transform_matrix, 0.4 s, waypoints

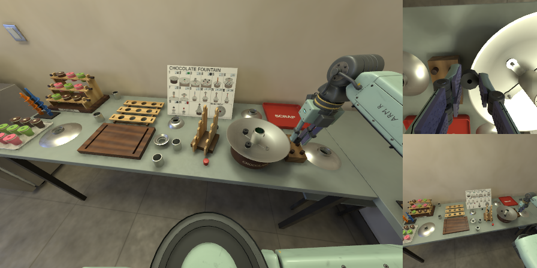R 624 -311 182, 5 -1 -100, 4 100 -1, 23. Base. Camera 237 10 549, 70 9 -71, 12 -99 0
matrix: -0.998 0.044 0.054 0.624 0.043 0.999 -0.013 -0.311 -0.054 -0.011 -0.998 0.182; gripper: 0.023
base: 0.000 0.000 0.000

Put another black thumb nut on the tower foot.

matrix: -0.984 -0.176 0.012 0.626 -0.176 0.984 0.000 -0.247 -0.012 -0.002 -1.000 0.154; gripper: 0.013
